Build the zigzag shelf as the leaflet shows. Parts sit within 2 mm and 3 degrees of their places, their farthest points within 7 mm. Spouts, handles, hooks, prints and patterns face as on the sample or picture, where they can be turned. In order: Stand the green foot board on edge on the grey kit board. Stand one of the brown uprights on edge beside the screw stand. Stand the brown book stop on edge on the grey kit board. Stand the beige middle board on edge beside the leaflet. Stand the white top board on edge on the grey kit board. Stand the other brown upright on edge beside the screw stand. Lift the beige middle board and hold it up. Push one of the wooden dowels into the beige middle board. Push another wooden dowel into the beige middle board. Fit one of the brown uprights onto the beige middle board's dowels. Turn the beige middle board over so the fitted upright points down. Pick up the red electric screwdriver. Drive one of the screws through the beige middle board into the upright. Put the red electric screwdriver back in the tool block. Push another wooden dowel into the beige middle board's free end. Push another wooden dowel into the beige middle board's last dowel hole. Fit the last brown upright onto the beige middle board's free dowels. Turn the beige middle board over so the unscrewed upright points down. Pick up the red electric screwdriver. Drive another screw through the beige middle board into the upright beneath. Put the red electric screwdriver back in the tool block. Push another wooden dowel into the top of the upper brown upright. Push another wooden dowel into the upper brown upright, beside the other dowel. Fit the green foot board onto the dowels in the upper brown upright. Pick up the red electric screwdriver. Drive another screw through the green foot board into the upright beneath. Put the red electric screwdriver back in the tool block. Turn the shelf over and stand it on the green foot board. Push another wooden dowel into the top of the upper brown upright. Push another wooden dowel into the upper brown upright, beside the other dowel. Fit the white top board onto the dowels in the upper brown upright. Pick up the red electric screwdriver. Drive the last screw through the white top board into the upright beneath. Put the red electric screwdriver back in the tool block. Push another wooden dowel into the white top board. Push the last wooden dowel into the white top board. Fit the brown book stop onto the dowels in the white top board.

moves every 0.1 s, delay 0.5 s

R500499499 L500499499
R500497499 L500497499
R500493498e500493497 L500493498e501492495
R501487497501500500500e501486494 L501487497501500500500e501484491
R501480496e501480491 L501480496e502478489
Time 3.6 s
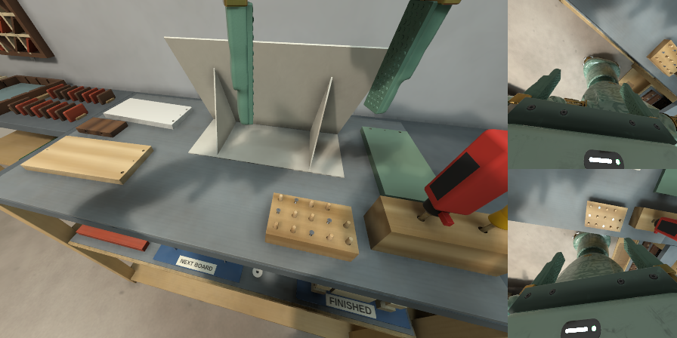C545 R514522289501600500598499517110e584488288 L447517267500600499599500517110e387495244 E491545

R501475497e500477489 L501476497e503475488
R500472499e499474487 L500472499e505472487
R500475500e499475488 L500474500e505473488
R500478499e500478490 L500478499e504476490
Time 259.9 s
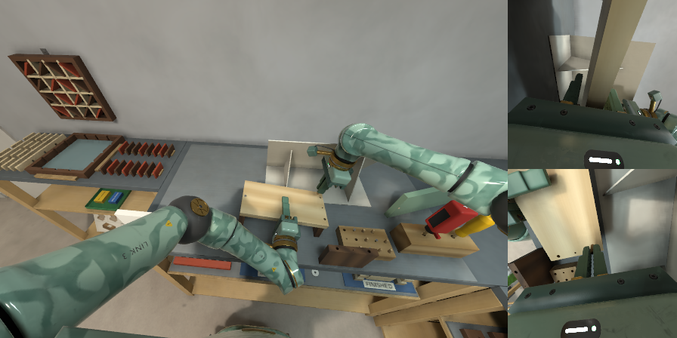C546 R556625345484599502507499600006e608561286 L526631337508500600516401499036e469582295 E505546

R504502499
R508504499
R509506498499500499500
R507507498
R504508499
R501508500
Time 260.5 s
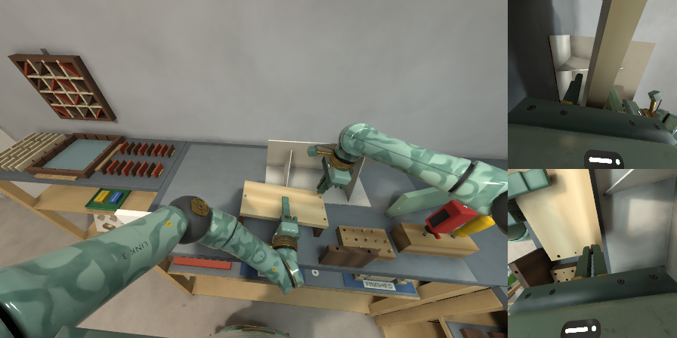C546 R557626345484599502507499600006e608561286 L527631337508500600516401499036e469582295 E505546

R499508500
R498506499
R498507499
hold
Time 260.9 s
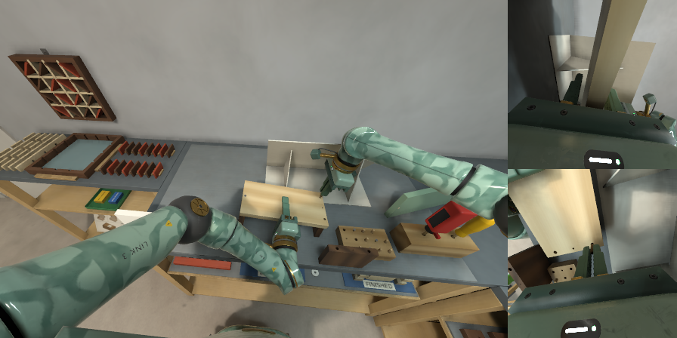C546 R560629345485599501507500600006e609562285 L526631337508500600516401499036e469582295 E505546

hold
hold
hold
R499506499
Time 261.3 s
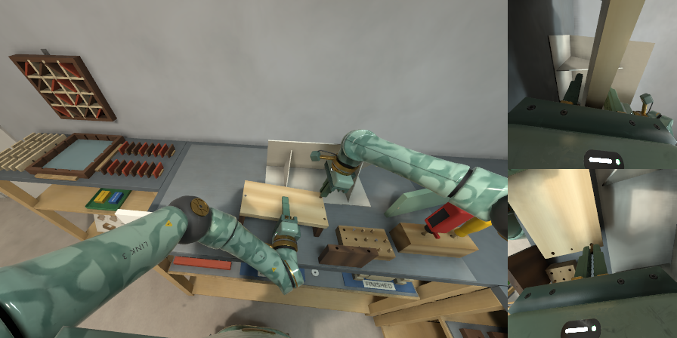C546 R559630345485599502507499600006e609563286 L526631338508500600516401499036e469582295 E505546

R499504499
R500504499
hold
R500503498
R499503497
R499503498
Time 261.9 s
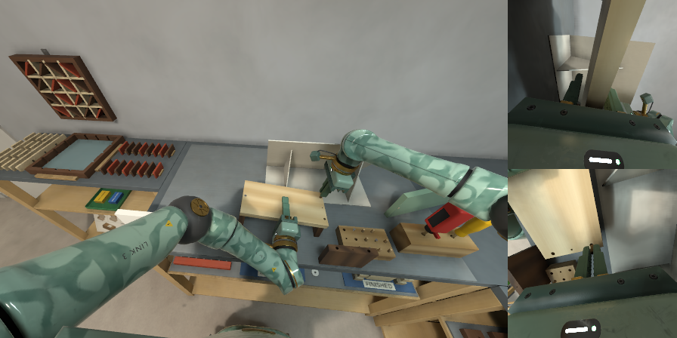C546 R559630345485599501507500600006e609563285 L527631338508500600516401499036e469582295 E505546

R498503498
hold
R498503499
R498503500
hold
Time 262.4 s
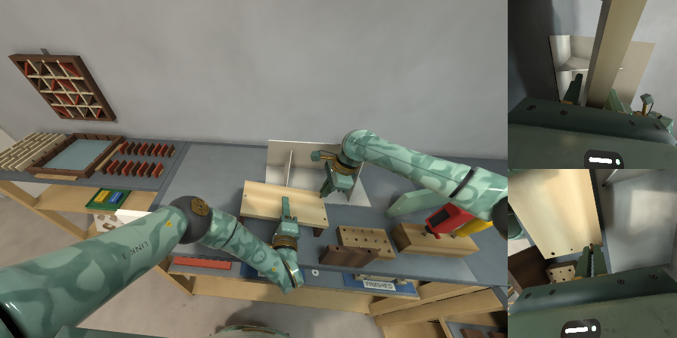C546 R559629345485599502507499600006e609563285 L526631337508500600516401499036e469582295 E505546

R499503501
hold
R500503500
R501503500
hold
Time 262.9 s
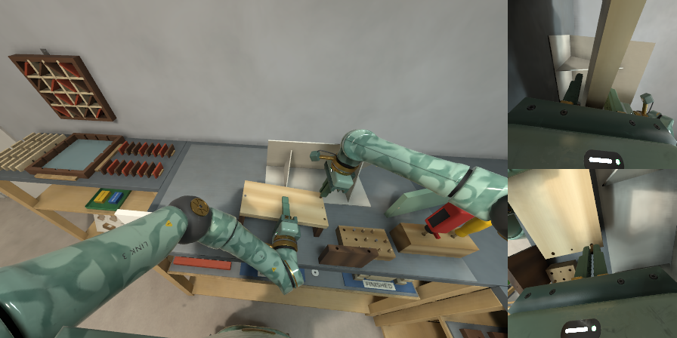C546 R559630345485599501507500600006e608563286 L526631338508500600516401499036e469582295 E505546

R502503500
R502504498
hold
R500503498
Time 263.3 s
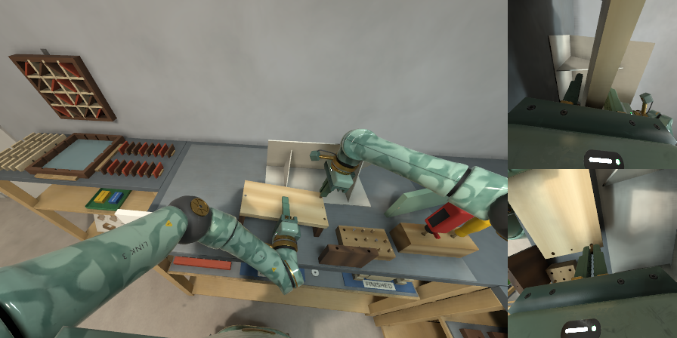C546 R559630345485599501507500600006e609563286 L526631338508500600516401499036e469582295 E505546

R499503497
R499503496
R499503496499499500500
R498503496
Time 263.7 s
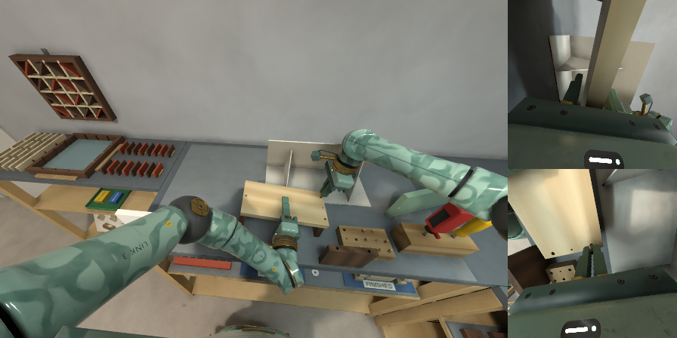C546 R560630345485599502507500600006e609563285 L527631338508500600516401499036e469582295 E505546

R496503497
R496503498
R499502500
R501501500
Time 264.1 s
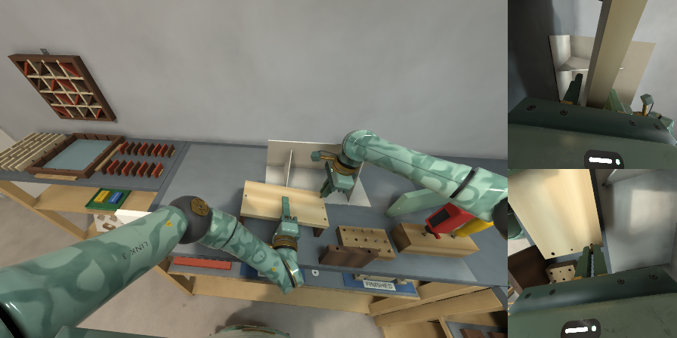C546 R560630345485599502507499600006e609563285 L526631337508500600516401499036e469582295 E505546

R501502500
R500502500500500500500
R500503500
R499503500500500501500
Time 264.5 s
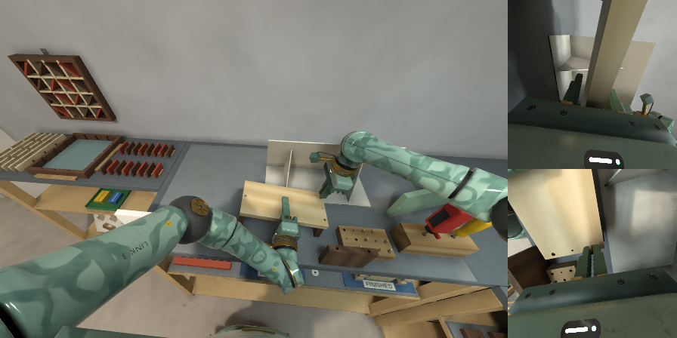C546 R559630344485599501506500600006e609563285 L526631337508500600516401499036e468582295 E505546

hold
R499502500
R499502500501500501500
R499502500
